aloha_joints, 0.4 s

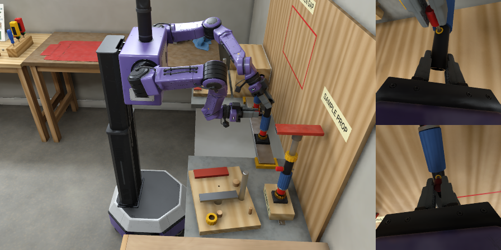R joints 109 14 30 117 -40 115 -71, 564 -121 986, 100 0 0, 0 100 0, 16. L joints 102 4 75 78 -95 -62 78, 619 -122 1041, 61 -28 -74, 42 91 0, 30. Torso joints 786. Base. Camera 283 -1321 1808, -2 80 -60, 100 4 1
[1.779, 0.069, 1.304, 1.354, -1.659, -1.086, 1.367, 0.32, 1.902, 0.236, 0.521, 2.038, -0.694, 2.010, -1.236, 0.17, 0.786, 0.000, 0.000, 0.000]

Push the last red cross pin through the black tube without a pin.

[1.778, 0.069, 1.305, 1.354, -1.657, -1.086, 1.365, 0.00, 1.894, 0.246, 0.530, 2.001, -0.676, 1.958, -1.219, 0.00, 0.786, 0.000, 0.000, 0.000]
